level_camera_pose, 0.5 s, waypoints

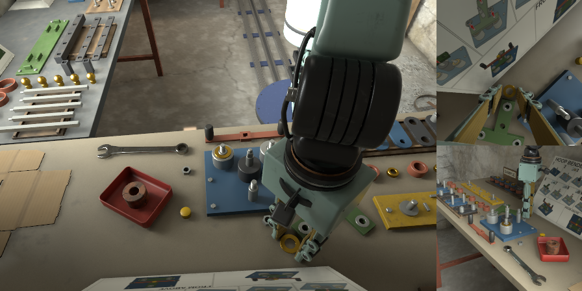R 114 537 225, 0 100 0, -65 0 76, 44. Camera 562, -4 76 65, 100 5 0
R529634306500600500435500576044

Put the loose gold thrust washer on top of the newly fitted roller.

R529632306500600500435500576033
